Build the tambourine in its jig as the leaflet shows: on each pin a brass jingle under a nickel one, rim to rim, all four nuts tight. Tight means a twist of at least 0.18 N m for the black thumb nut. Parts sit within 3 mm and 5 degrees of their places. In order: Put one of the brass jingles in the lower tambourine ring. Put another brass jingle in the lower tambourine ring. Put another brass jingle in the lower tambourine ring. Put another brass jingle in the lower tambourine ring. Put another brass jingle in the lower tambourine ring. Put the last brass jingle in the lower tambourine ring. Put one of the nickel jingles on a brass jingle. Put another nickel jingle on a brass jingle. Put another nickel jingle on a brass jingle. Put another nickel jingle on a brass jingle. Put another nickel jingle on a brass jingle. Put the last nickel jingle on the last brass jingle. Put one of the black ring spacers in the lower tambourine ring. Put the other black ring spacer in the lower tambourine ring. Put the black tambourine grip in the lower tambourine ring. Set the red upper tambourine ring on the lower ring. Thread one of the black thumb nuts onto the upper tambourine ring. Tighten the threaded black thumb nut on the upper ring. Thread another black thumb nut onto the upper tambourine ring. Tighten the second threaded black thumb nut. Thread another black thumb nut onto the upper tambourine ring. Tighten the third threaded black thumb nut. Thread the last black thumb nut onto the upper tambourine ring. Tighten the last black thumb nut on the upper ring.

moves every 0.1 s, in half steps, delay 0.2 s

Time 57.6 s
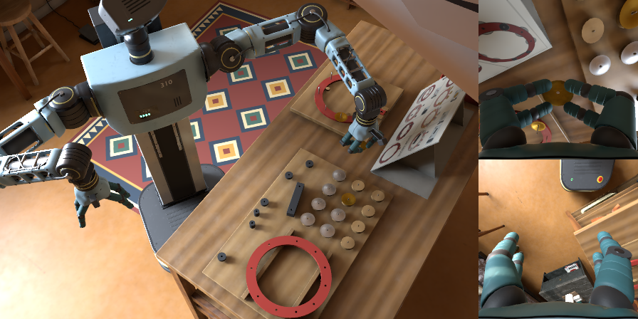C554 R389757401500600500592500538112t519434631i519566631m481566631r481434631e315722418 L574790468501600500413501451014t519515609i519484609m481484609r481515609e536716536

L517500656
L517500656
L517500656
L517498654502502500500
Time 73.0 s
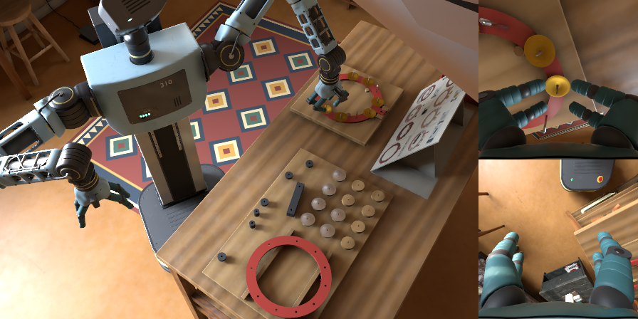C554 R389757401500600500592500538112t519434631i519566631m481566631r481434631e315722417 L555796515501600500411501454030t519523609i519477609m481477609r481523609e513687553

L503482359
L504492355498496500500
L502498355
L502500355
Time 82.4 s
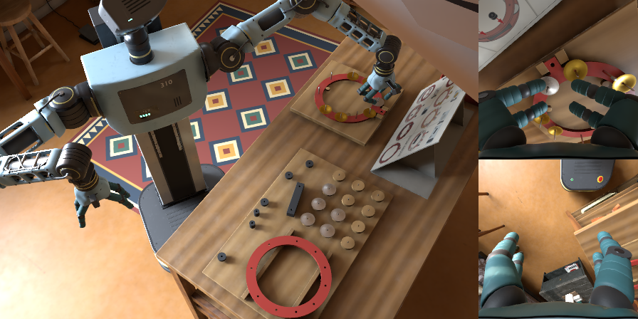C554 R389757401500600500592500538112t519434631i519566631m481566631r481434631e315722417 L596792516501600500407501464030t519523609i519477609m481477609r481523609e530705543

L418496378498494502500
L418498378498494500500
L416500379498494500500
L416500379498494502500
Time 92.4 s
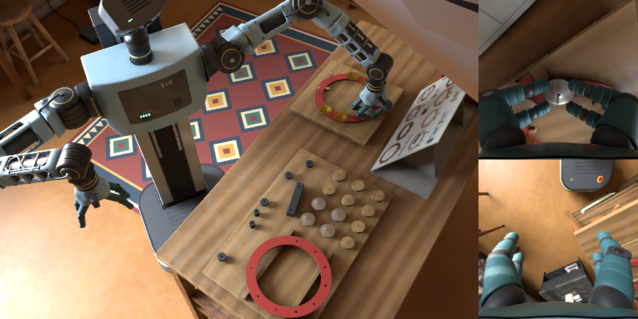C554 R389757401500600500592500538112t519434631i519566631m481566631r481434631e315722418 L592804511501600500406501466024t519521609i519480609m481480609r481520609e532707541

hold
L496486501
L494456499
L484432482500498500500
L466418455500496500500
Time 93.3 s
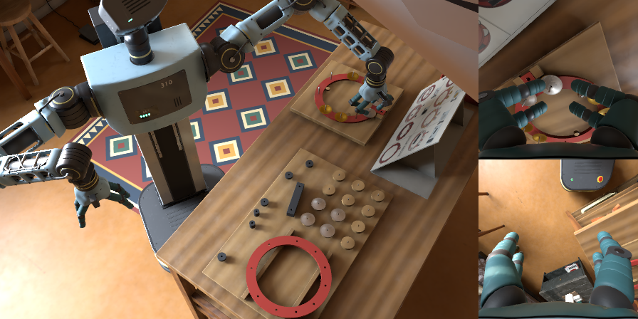C554 R389757401500600500592500538112t519434631i519566631m481566631r481434631e315722417 L588793505501600500407501465030t519523609i519477609m481477609r481523609e529700542

L418496378498494502500
L418498380498494500500
L415500381498494500500
L415500381498494500500
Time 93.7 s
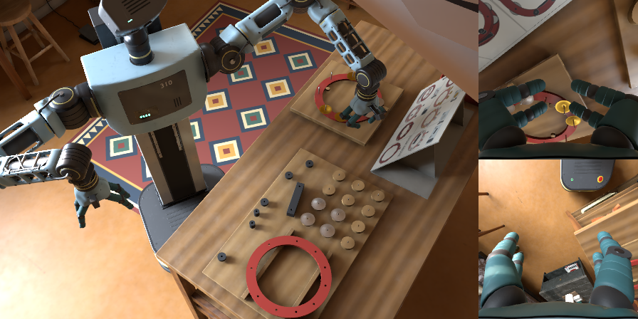C554 R389757401500600500592500538112t519434631i519566631m481566631r481434631e315722417 L577789487501600500408501462030t519523609i519477609m481477609r481523609e529697539

L418500390
L428500407500496502500e543628468
Re512498489 L442500425500494500500e536682477
L447500428498492500500e521732465
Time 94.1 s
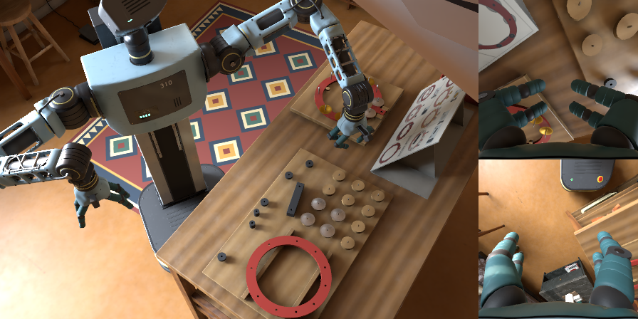C554 R389757401500600500592500538112t519434631i519566631m481566631r481434631e315722417 L564789467501600501409501459030t519523609i519477609m481477609r481523609e533703534

L441500413496492499500
L428504395496492499500
L418508380498494500500
L415516373500496498500
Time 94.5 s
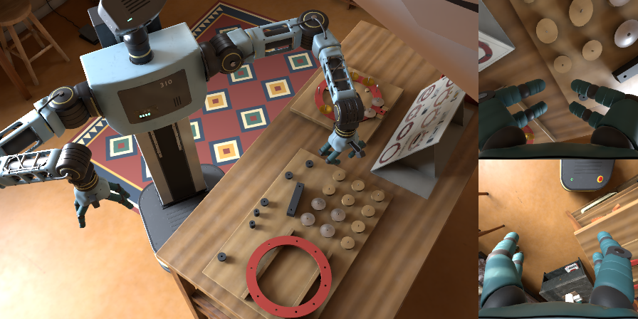C554 R389757401500600500592500538112t519434631i519566631m481566631r481434631e315722418 L556789454500600501411501455030t519523609i519477609m481477609r481523609e538728531

L418534378500496498500
L429554397498496498500
L448570426498496498500
L466572457498496498500
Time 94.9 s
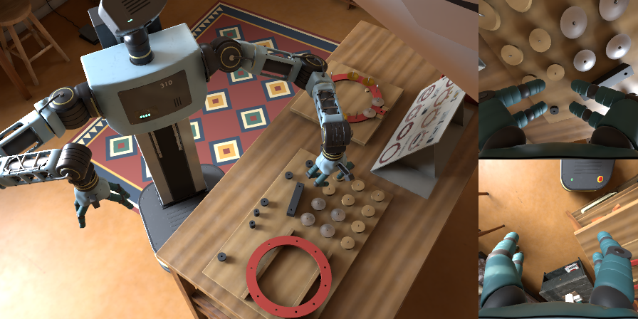C554 R389757401500600500592500538112t519434631i519566631m481566631r481434631e315722417 L544791435500600501412500452030t519523609i519477609m481477609r481523609e535751512

L482554481
hold
hold
hold
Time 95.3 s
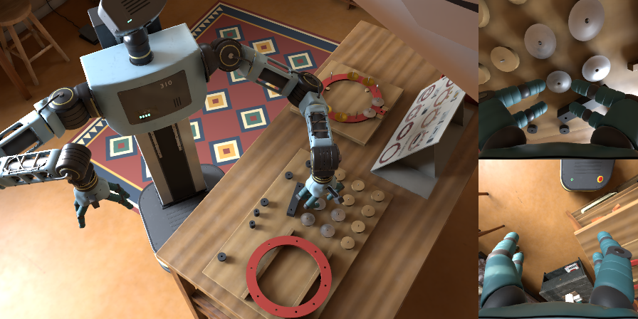C554 R389757401500600500593500538112t519434631i519566631m481566631r481434631e315722418 L538801425501600501413501450030t519523609i519477609m481477609r481523609e531758502

hold
hold
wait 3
L501502506
hold
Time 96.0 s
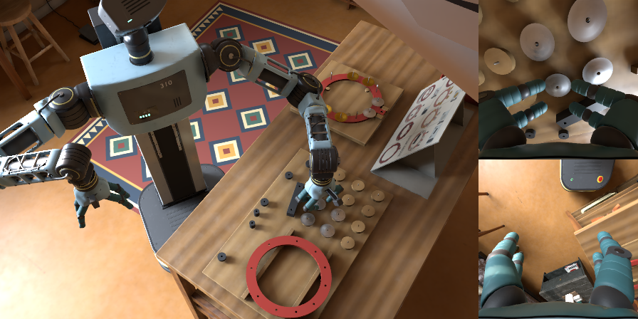C554 R389757401500600500592500538112t519434631i519566631m481566631r481434631e315722418 L538803425501600500413501450030t519523609i519477609m481477609r481523609e530758503

hold
L499500504
hold
hold
L498514502
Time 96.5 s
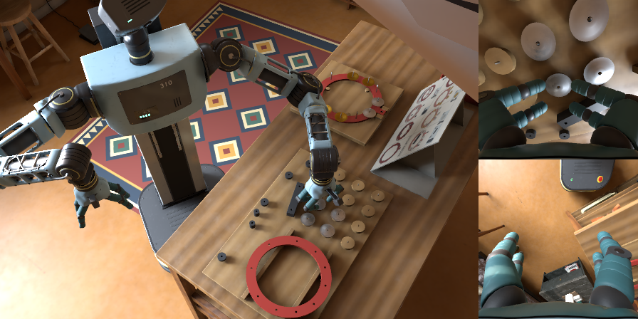C554 R389757401500600500592500538112t519434631i519566631m481566631r481434631e315722418 L538803425501600500413501450030t519523609i519477609m481477609r481523609e531758503

L498528502
L498534502
L497530504
L499520504
hold
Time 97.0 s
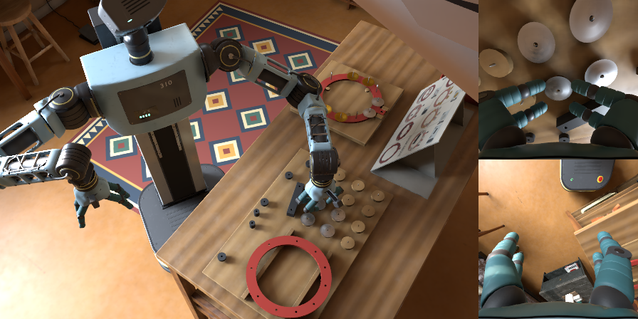C554 R389757401500600500592500538112t519434631i519566631m481566631r481434631e315722418 L538806425501600500414501450030t519523609i519477609m481477609r481523609e530759503

hold
hold
hold
L497500504t500494500i500506500m500506500r500494500
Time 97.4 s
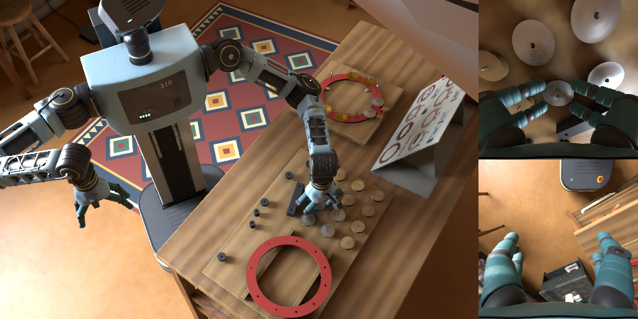C554 R389757401500600500592500538112t519434631i519566631m481566631r481434631e315722418 L538808425501600500413501450030t519523609i519477609m481477609r481523609e530760503

Lt500496500i500503500m500503500r500497500
Lt500498499i500504499m500504498r500496498
Lt500495500i500505500m500505500r500495500
hold
Li500504501m500504501r500496501
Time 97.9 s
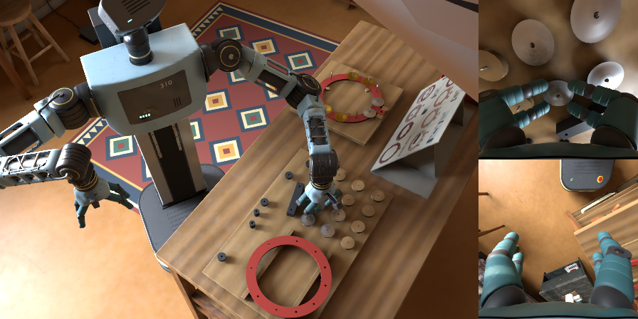C554 R389757401500600500592500538112t519434631i519566631m481566631r481434631e315722418 L538808425501600500413501450023t519519609i519480609m481480609r481520609e530760503

Lt500496500i500504500m500505500r500495500
Lt500499499i500502498m500502498r500498498
L499498504t500498498i500503497m500504497r500497497
L499478504
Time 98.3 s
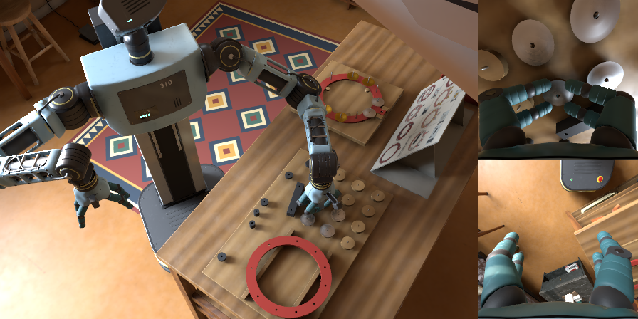C554 R389757401500600500592500538112t519434631i519566631m481566631r481434631e315722418 L538808425501600500413501450015t519515610i519484610m481484610r481516610e530760503

L501450508i500503498m500503498r500498498
L509418525m500504498r500497498
L520404547m500503499r500498499
L536412578500502502500
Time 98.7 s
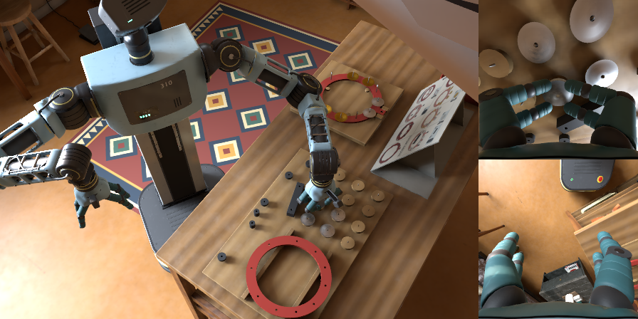C554 R389757401500600500592500538112t519434631i519566631m481566631r481434631e315722418 L538804425501600500413501450015t519515609i519484609m481484609r481516609e530759503

L548434604m500503498e530444575
L557462625i500503498r500497498e527432601
L562480638e523406614
L555490629504500501500e517384599
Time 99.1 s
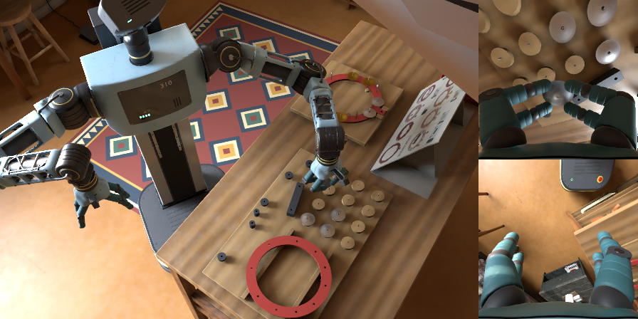C554 R389757401500600500592500538112t519434631i519566631m481566631r481434631e315722418 L543791436501600499413501451014t519515609i519484609m481484609r481516609e534753511

L546488605502502498500e512346574
L532496589502504500500e500324540
R498502500 L531496581e487334518
L539500596e475370517
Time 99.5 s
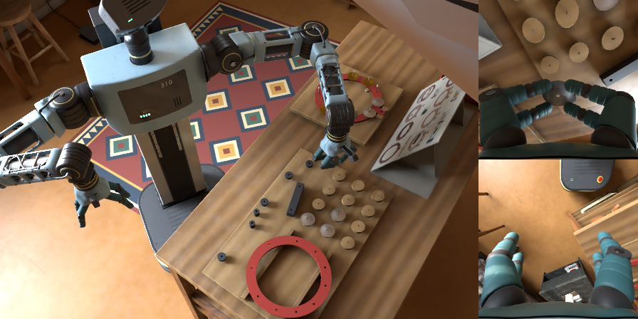C554 R389757401500600500593500538112t519434631i519566631m481566631r481434631e315722418 L552789453501600500413501451014t519515609i519484609m481484609r481516609e538731530

L551496612498500500500
L559498627
L564498636i500502499r500498499
L564500638500500500500i500503499r500497499
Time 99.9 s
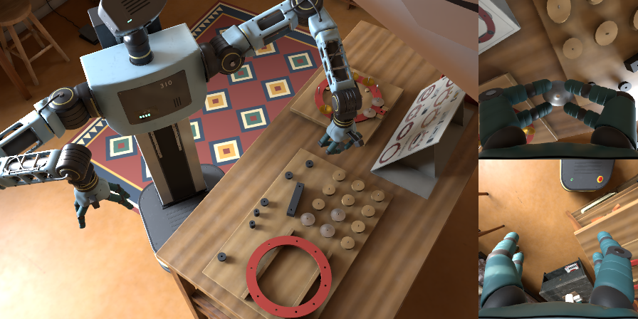C554 R389757401500600500592500538112t519434631i519566631m481566631r481434631e315722417 L558789467501600500412501452014t519515609i519484609m481484609r481515609e533704535

L564500638r500498499
L564500638
L564500638502502498500i500502499
L562500638
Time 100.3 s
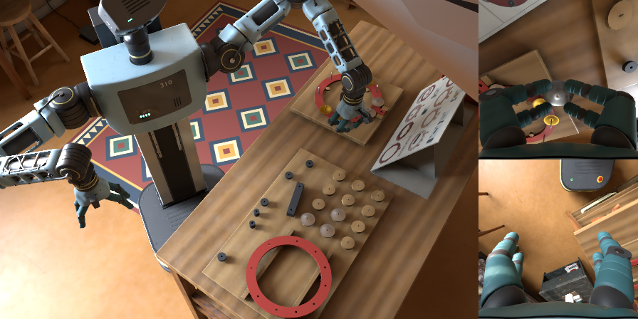C554 R389757401500600500592500538112t519434631i519566631m481566631r481434631e315722417 L568789488500600499412500452014t519515609i519484609m481484609r481515609e526694541

L562500638
L562500638502502500500
L562500636i500503498r500497498
L562500636500502498500
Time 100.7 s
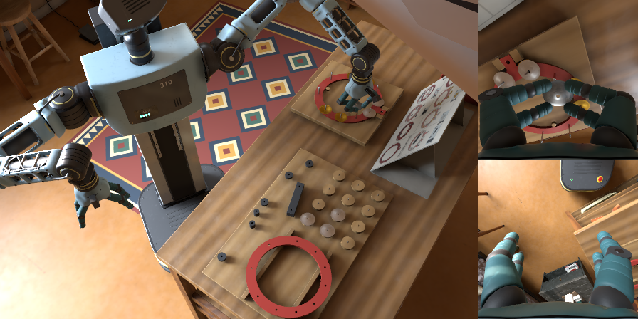C554 R389757401500600500592500538112t519434631i519566631m481566631r481434631e315722417 L579789509501600499412500453014t519515609i519484609m481484609r481516609e523693547

L562502636500502498500
L562508634
L559516629502502498500
L549530610
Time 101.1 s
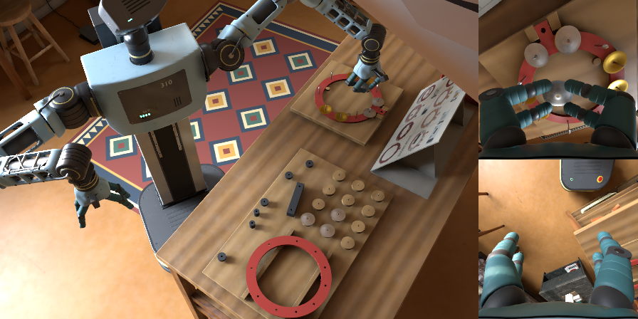C554 R389757401500600500592500538112t519434631i519566631m481566631r481434631e315722417 L589789530500600499411500454014t519515609i519484609m481484609r481515609e522697550

L537538584
L521532551
hold
L503508510
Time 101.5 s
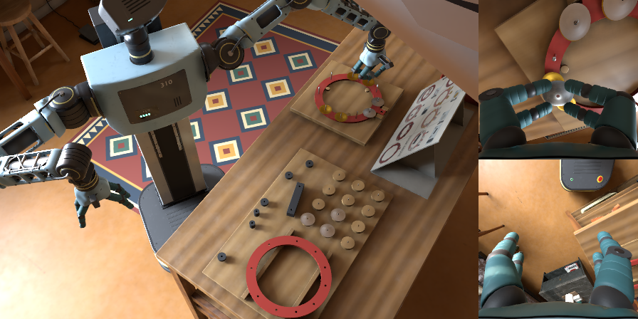C554 R389757401500600500592500538112t519434631i519566631m481566631r481434631e315722417 L596794547500600499411500454014t519515609i519484609m481484609r481515609e525705551

Li500502499r500498499
hold
hold
L498500502
hold
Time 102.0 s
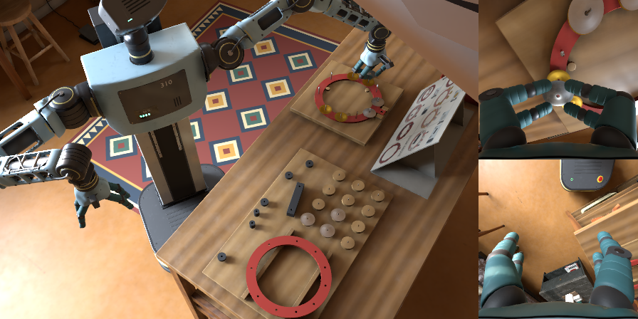C554 R389757401500600500592500538112t519434631i519566631m481566631r481434631e315722417 L597795549501600500411501454014t519515609i519484609m481484609r481516609e526707550

hold
L496500499
hold
L496500501
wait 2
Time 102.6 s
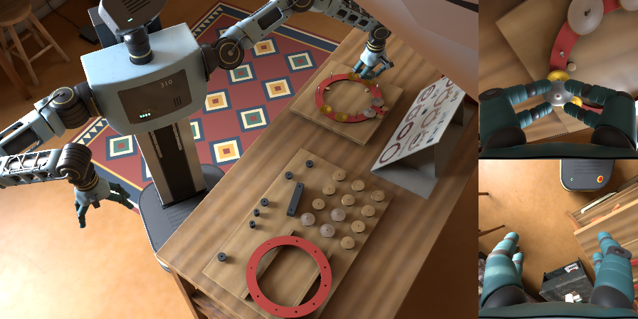C554 R389757401500600500592500538112t519434631i519566631m481566631r481434631e315722417 L597795548501600500411501454014t519515609i519484609m481484609r481516609e526707550

hold
L498510500
L498520500
L498532500
L498536502
L498536502
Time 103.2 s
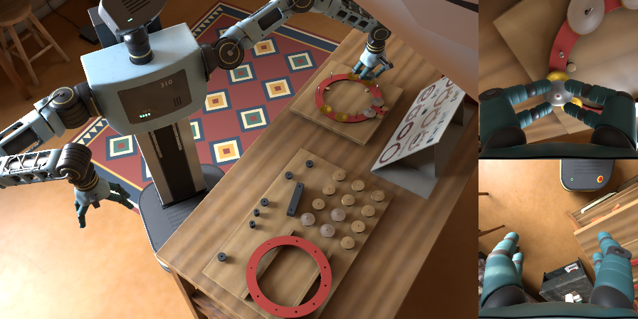C554 R389757401500600500592500538112t519434631i519566631m481566631r481434631e315722417 L597797548501600500411501454014t519515609i519484609m481484609r481516609e527708550

L496530501
L498524502
L498518502
L498512502
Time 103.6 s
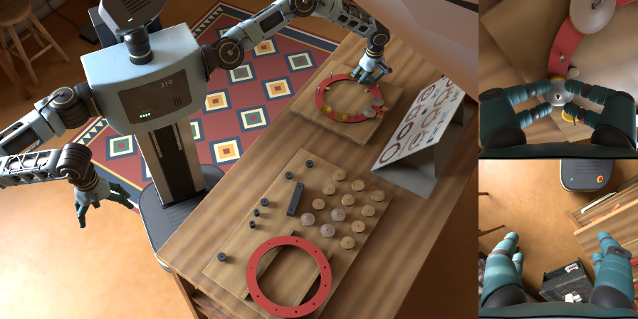C554 R389757401500600500592500538112t519434631i519566631m481566631r481434631e315722417 L597802548501600500411501454014t519515609i519484609m481484609r481516609e528710549

hold
hold
hold
hold
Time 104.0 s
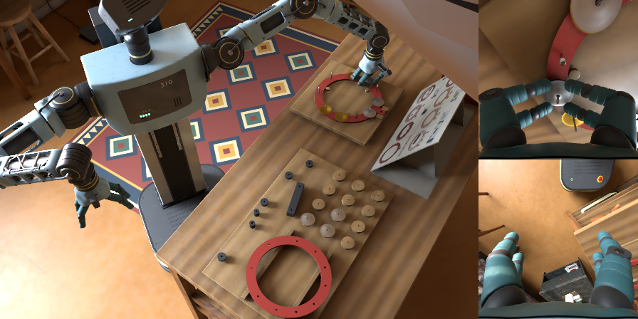C554 R389757401500600500592500538112t519434631i519566631m481566631r481434631e315722417 L597804548501600500411501454014t519515609i519484609m481484609r481516609e529711549

Lt500499500i500501499m500502499r500499499
Lt500503500i500498500m500498500r500502500
Lt500507500i500494500m500494500r500506500
Lt500508500i500493500m500493500r500507500
Li500494500
Lm500497500r500503500
hold
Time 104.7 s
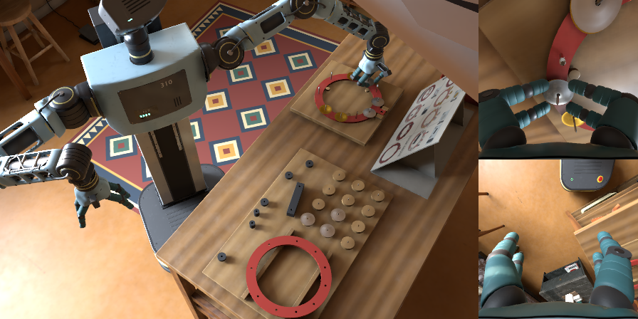C554 R389757401500600500592500538112t519434631i519566631m481566631r481434631e315722417 L597804548501600500411501454025t519521609i519480609m481480609r481520609e529711549

hold
L498484500
L496454497
L489430478
L475420444
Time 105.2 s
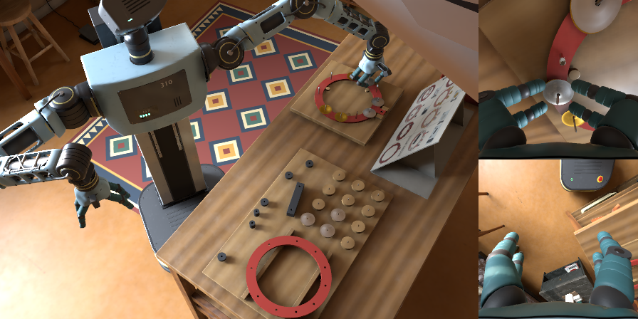C554 R389757401500600500592500538112t519434631i519566631m481566631r481434631e315722417 L597803548501600500411501454030t519523609i519477609m481477609r481523609e528711549

L464430408
L456450381
L452472366e502462474
L449488360498498502500
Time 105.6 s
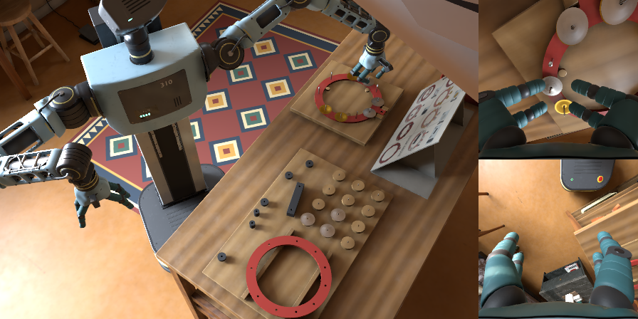C554 R389757401500600500592500538112t519434631i519566631m481566631r481434631e315722417 L595793542501600500411501454030t519523609i519477609m481477609r481523609e525703551

L447498357
L445500357498498502500
L445502357
L445500357
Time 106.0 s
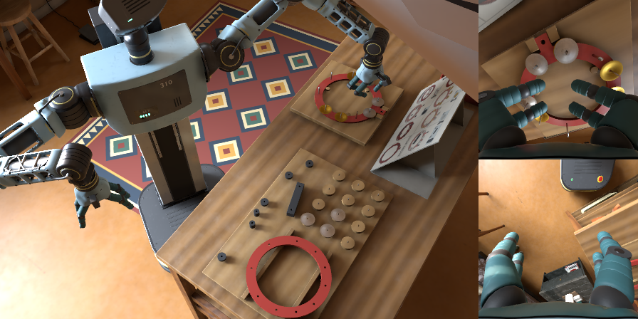C554 R389757401500600500592500538112t519434631i519566631m481566631r481434631e315722417 L588789520501600501411501454030t519523609i519477609m481477609r481523609e524697548

L445500357498498500500
L445500357
L445500359
L446500361
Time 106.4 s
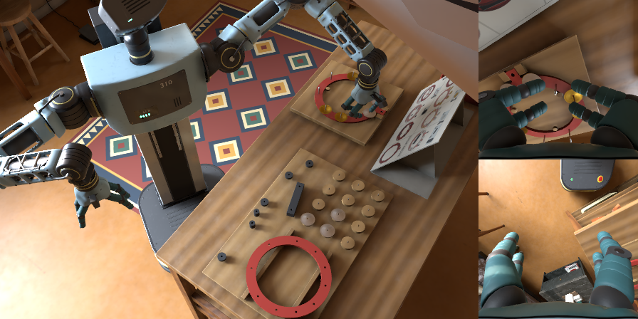C554 R389757401500600500592500538112t519434631i519566631m481566631r481434631e315722417 L580789498501600501412501453030t519523609i519477609m481477609r481523609e527697543

L444500363
L444502365500500500500
L447502370498498500500
L452502368498496500500e524744411
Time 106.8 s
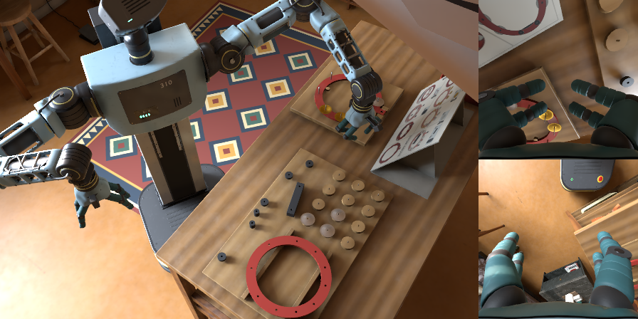C554 R389757401500600500592500538112t519434631i519566631m481566631r481434631e315722417 L572789475501600501412501453030t519523609i519477609m481477609r481523609e533704538

L452502366496494499500
L446502361
L442502353
L440504350500500498500
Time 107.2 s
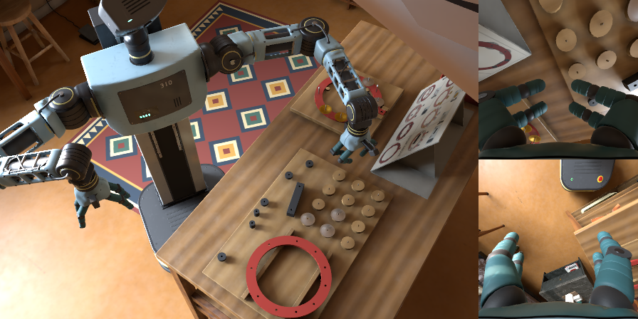C554 R389757401500600500592500538112t519434631i519566631m481566631r481434631e315722417 L565789454500600500413500451030t519523609i519476609m481477609r481523609e538733528

L441516355
L444536365
L453556389
L465572418498500498500
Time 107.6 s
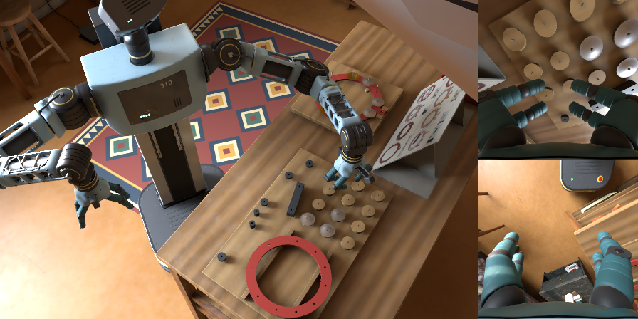C554 R389757401500600500592500538112t519434631i519566631m481566631r481434631e315722417 L557790431499600500414500450030t519523609i519476609m481477609r481523609e535750505

L478568453
L489548478
hold
hold
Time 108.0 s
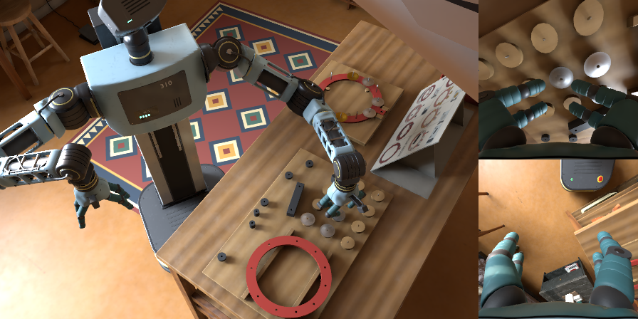C554 R389757400500600500593500538112t519434631i519566631m481566631r481434631e315722418 L552800415500600501414500449030t519523609i519477609m481477609r481523609e530754491

hold
hold
hold
hold
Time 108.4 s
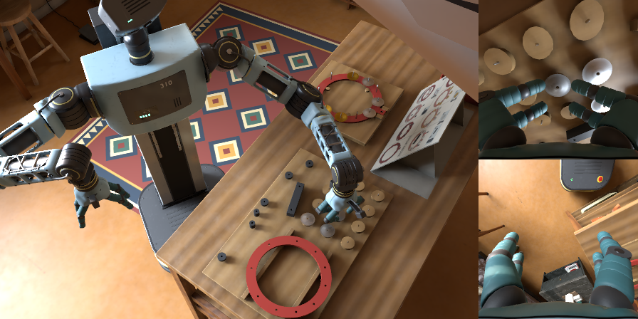C554 R389757401500600500593500538112t519434631i519566631m481566631r481434631e315722418 L551803414500600500414500450030t519523609i519477609m481477609r481523609e529755490

hold
L499502506
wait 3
L497516506
L499528506
L499534506
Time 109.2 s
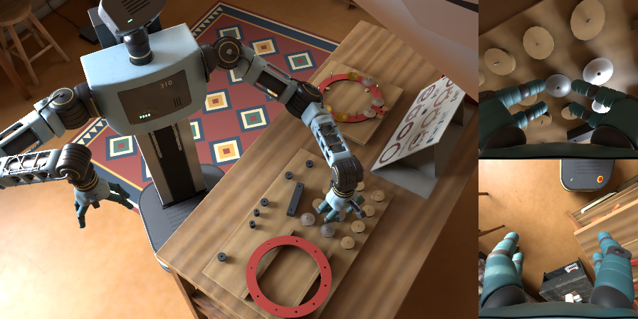C554 R389757401500600500592500538112t519434631i519566631m481566631r481434631e315722418 L551803414500600500414500450030t519523609i519477609m481477609r481523609e529755490

L497528506
L497518506
L497510504
hold
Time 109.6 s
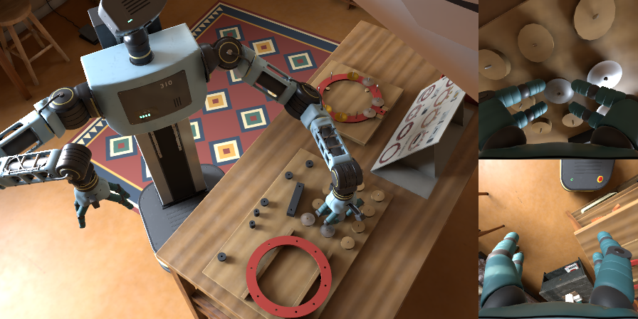C554 R389757401500600500592500538112t519434631i519566631m481566631r481434631e315722418 L551807415500600500414500450030t519523609i519476609m481477609r481523609e528757490

L497502504
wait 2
Lt500489500i500511500m500511500r500489500
Lt500499500i500502499m500502499r500498499
Lt500497500i500503500m500503500r500497500
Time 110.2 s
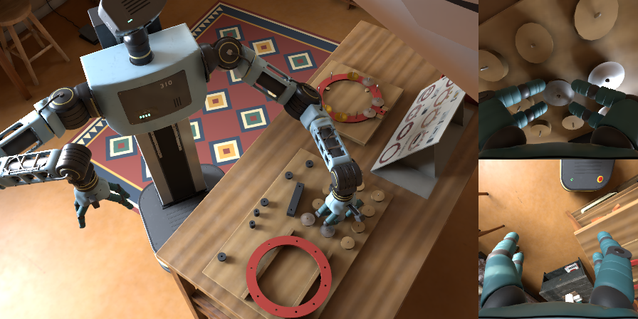C554 R389757401500600500592500538112t519434631i519566631m481566631r481434631e315722418 L551808414500600500414500450030t519523609i519476609m481477609r481523609e528757490

Lt500495500i500505500m500505500r500495500
Lt500495500i500504500m500504500r500496500
Lt500495500i500505500m500505500r500495500
Lt500499499i500501499m500501499r500499499
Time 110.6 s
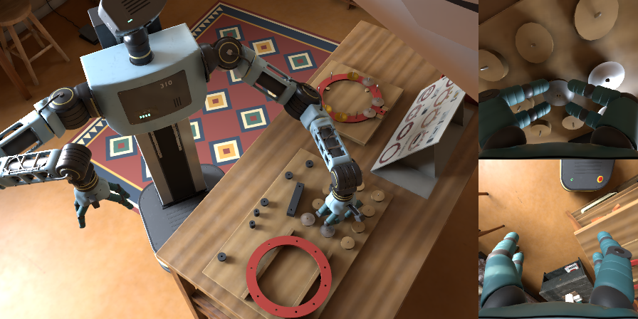C554 R389757401500600500592500538112t519434631i519566631m481566631r481434631e315722418 L551808415500600500414500450019t519517609i519482609m481482609r481517609e528757490

Lt500498498i500503498m500504498r500497498
L499488506
L499462506m500503498
L502430518
L502406541498498500500e521470511
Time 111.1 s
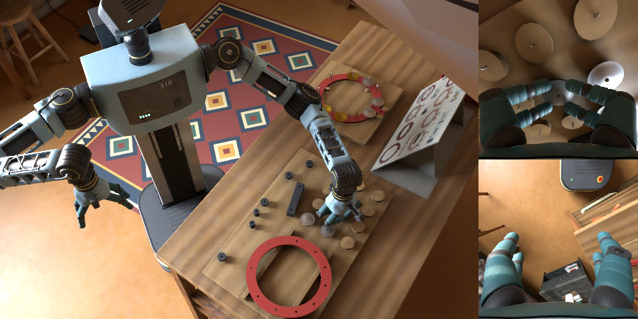C554 R389757400500600500593500538112t519434631i519566631m481566631r481434631e315722418 L551808414500600500414501450015t519516609i519484609m481484609r481516609e528757490

L508406574
L516422605500496500500
L520450632
L524474649502496502500
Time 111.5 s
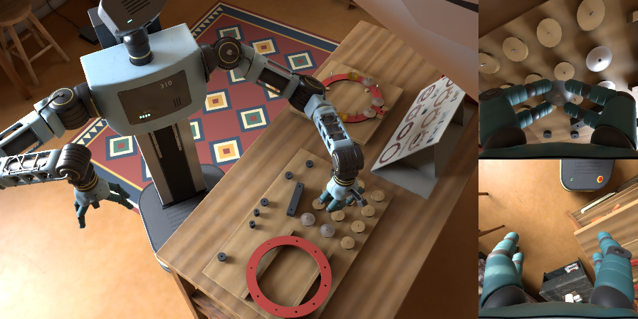C554 R389757401500600500592500538112t519434631i519566631m481566631r481434631e315722418 L552794421501600499414501449015t519515609i519484609m481484609r481516609e531753495

L525490657502496502500
L525498667504494503500e517392644
L521498658504498501500e511314625
L515496639e494270584
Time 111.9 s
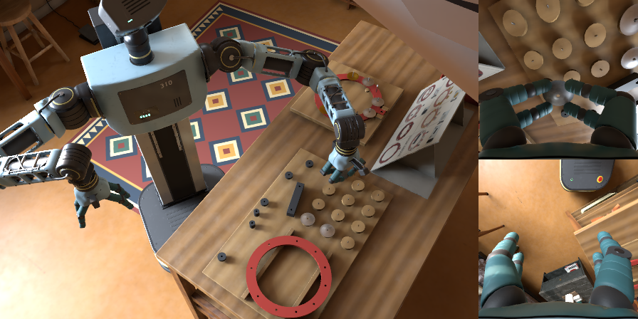C554 R389757401500600500592500538112t519434631i519566631m481566631r481434631e315722418 L556790442501600499415501447015t519515609i519484609m481484609r481515609e536747516

L511494625502500500500
L515492627500498502500
L519494638498496502500
L526498649498494502500
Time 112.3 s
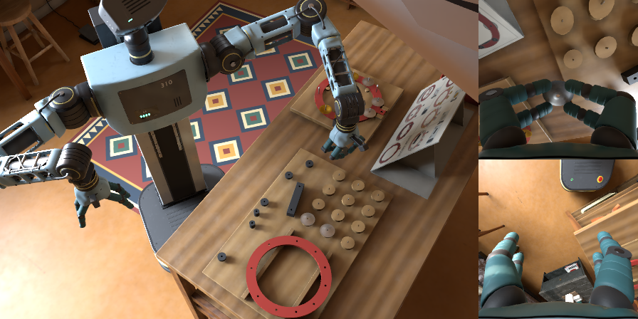C554 R389757401500600500593500538112t519434631i519566631m481566631r481434631e315722417 L559790463502600501415502447015t519515609i519484609m481484609r481515609e536712533

L527500657
L525504657
L523510653502496500500
L520524634502496500500
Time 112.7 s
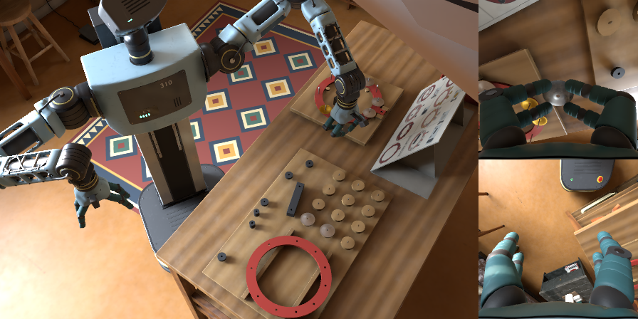C554 R389757401500600500593500538112t519434631i519566631m481566631r481434631e315722417 L563789485501600499416500445015t519515609i519484609m481484609r481515609e526694541

L515538611
L510536574
L504524541
hold
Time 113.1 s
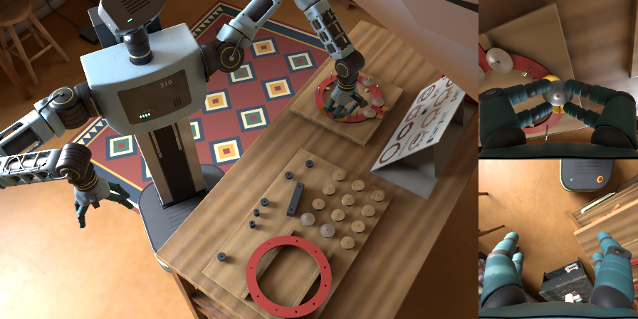C554 R389757401500600500592500538112t519434631i519566631m481566631r481434631e315722417 L566793505501600499417500444014t519515608i519484609m481484609r481515609e520690547

hold
hold
L497500504
hold
